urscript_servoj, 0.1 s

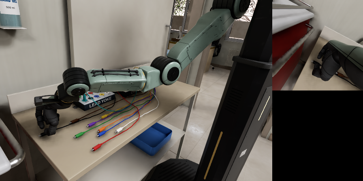R joints -88 42 52 -33 -73 79, 199 743 16, -6 20 -98, 96 29 0, 9, tips 22 36 129, 24 77 131, 8 52 90, -13 48 80. Torso joints 608. Base. Camera -378 748 424, 76 -51 -40, -52 -85 9
servoj([-1.5400, 0.7382, 0.9093, -0.5730, -1.2804, 1.3833])
rq_move(234)
set_thumb([0.022, 0.036, 0.129])
set_index([0.024, 0.077, 0.131])
set_middle([0.008, 0.052, 0.090])
set_ring([-0.013, 0.048, 0.080])
set_torso([0.608])
set_base([0.000, 0.000, 0.0000])

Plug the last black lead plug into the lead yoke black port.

servoj([-1.5405, 0.7385, 0.8694, -0.5808, -1.2459, 1.4071])
set_index([0.023, 0.076, 0.131])
set_middle([0.008, 0.053, 0.090])
set_base([0.000, 0.000, -0.0001])
